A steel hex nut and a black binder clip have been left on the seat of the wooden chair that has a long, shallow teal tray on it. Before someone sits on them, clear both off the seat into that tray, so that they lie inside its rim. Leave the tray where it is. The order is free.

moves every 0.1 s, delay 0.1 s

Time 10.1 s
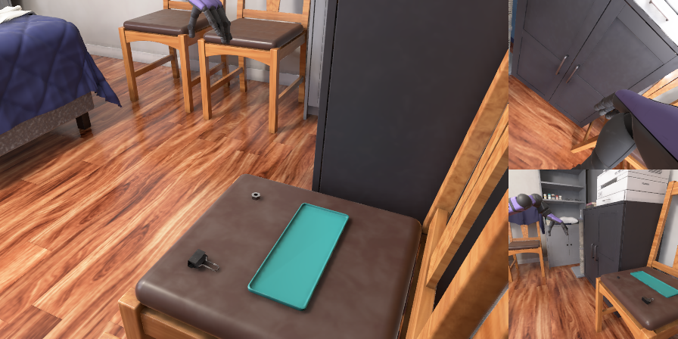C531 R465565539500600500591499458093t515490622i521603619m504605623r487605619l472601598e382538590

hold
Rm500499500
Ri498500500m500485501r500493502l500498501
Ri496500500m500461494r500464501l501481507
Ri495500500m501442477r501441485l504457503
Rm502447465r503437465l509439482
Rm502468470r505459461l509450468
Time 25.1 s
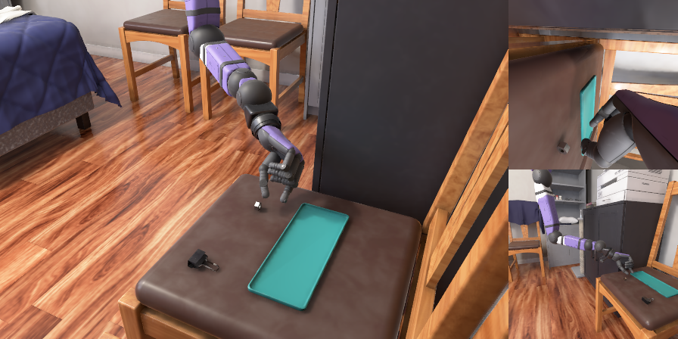C531 R504614423467558425591499459008t515528622i515567623m507537587r491532579l482532570e462572544

R486502510500505500500
R492501505
hold
hold
hold
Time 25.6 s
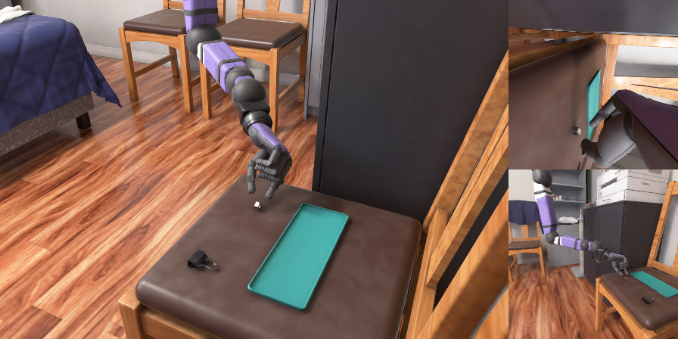C531 R499615427462557427589500454009t515528622i515567623m507537587r491532579l482532570e459572550

hold
R500501499
R499503498
R499505498500501501500
R499506498
R499505498
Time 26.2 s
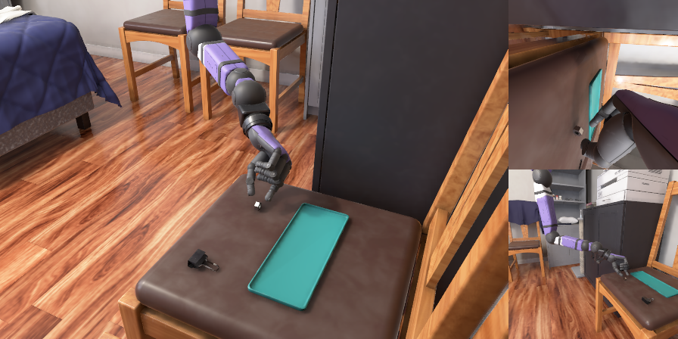C531 R499616426461557428588500453009t515528622i515567623m507537587r491532579l482532570e459572549

R498504498
R498505498
R499506498500501500500
R499505498
R500505499
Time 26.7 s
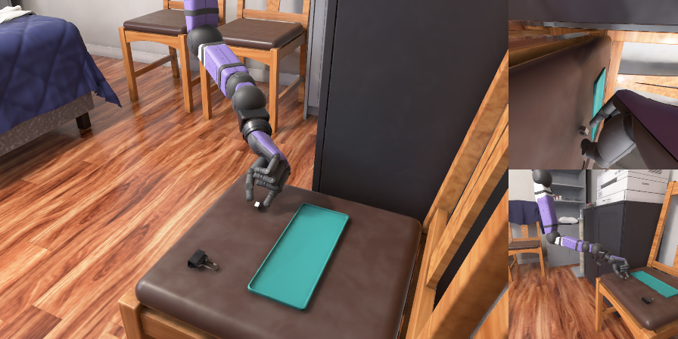C531 R498619425461557428588500452009t515528622i515567623m507537587r491532579l482532570e460572548

R500505499
R500505499
R500505500
R500505500
R500504500
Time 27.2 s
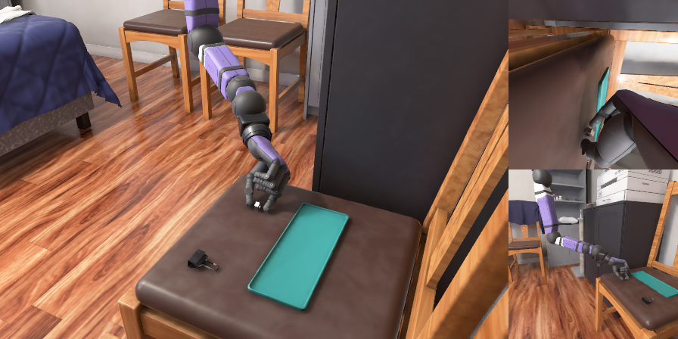C531 R498621425461557428588500452009t515528622i515567623m507537587r491532579l482532570e460572547

R500504500
R500505500t501500500
R500500500
hold
R499500501t502501500
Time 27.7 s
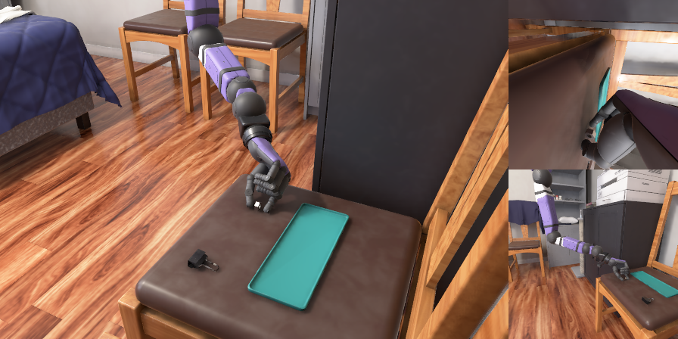C531 R498622424461557428588500452009t514528622i515567623m507537587r491532579l482532570e460572547

hold
hold
Rt502500500
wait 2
Rt502504500i501495499
Rt501505500i501494499
Ri501496499
Rt501505500i500501500
R500500500t501504500
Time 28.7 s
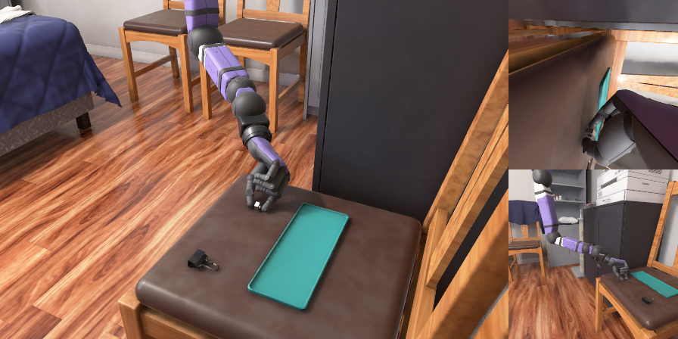C531 R498622425461557428588500452003t514531622i516562622m507537587r491532579l482532570e460572547

Rt501504500i500503501
Rt501505500i499507501
hold
Rt501505500
Rt501505500i500502500
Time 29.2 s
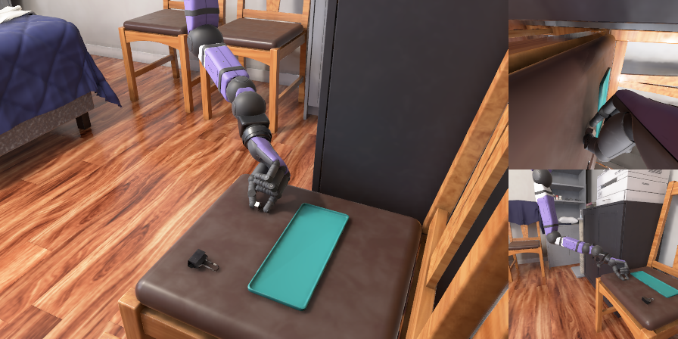C531 R498622425461557428588500452001t514536622i515568623m507537587r491532579l482532570e460572547

Rt501505500
Rt501505500
Rt501502499i500496500
Rt502507497i501490499m500499498r500499497l501500499
Rt502509496i501489498m500498496r501499496l501499496
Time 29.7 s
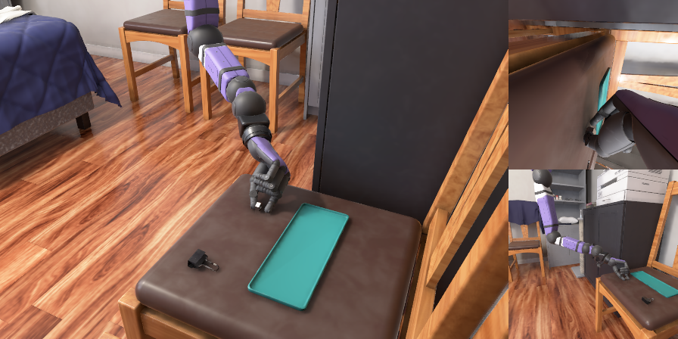C531 R498622425461557428588500452000t514539623i515568623m506537587r491532579l482532570e460572547

Rt502506497i501494499m500498496
Rt501505498i500497499m500498496r500499496l501499496
Ri500499500m500498496r500499496l501500497
Rm500498496r500499496l501500497
Rm500498496r500499496
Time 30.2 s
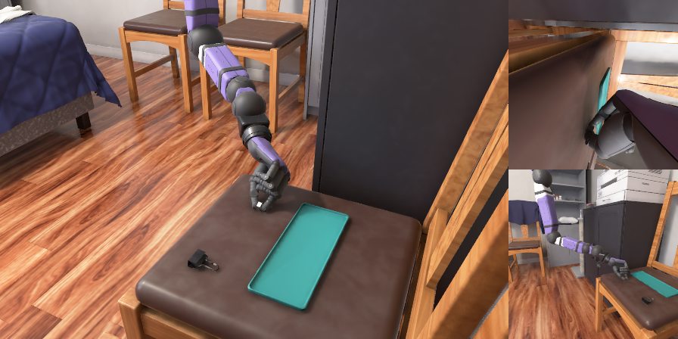C531 R498622424461557428588500452000t515542621i516561622m506536584r491530574l483531565e460572547

R500496500i500498500m500498496r500499496
R501492500t501505499i501497500m500499496
R504485497500499500500m500499496r500500497
R508480494500497500500t500506499m500498496l501500500
R516478487500494500500i500497499
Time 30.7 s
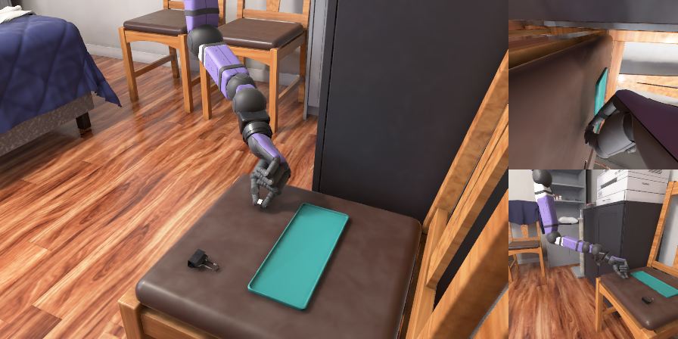C531 R498619424461557428588501453000t515542621i516561622m506535580r492529570l483531562e460572548

R524483482500492500500i500496499
R530490478500489500500t500506498
R533496477500488500500
R532502476501488500500t500507498m501499498
R531506477500489499500t500506498m501499497r500500497
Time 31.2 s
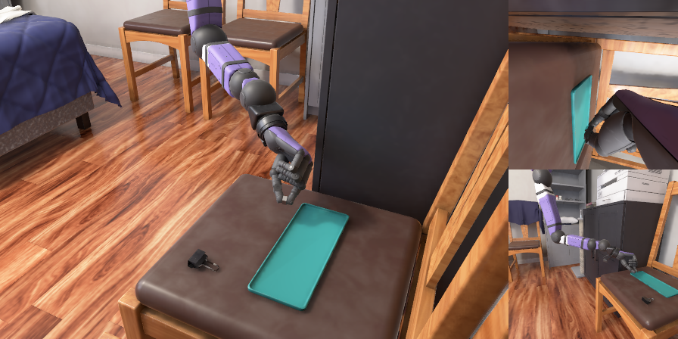C531 R511611415472557422594501467000t515543622i516561622m506535579r492529570l483531562e464570537

R525511481500491499500t500507497i501495499
R518516488500493500500t500508497i501493499m500499497l500500499
R511516493t500509496i501492498m500499496r500500496l500500498
R506514496t499505498i500496499
R502510499m500498497r500500498l501500500
